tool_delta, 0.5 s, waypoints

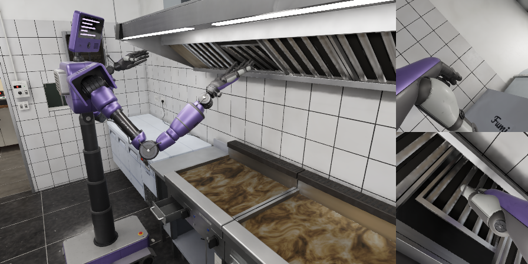R 212 36 1618, 11 -99 7, 83 13 54, 54, tips 99 180 132, 47 251 169, 8 268 178, -31 254 170, -68 208 158. L -545 50 2496, 94 -15 -31, -24 34 -91, 168, tips 26 19 216, 37 -182 218, 7 -183 219, -22 -184 213, -49 -181 180. Camera 1845, -1 32 95, 100 3 0

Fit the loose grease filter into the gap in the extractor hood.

R498502512500500500499t501501498i500499500m500500500r500499500l498507491 L501500502500501500500i500500500r500500500
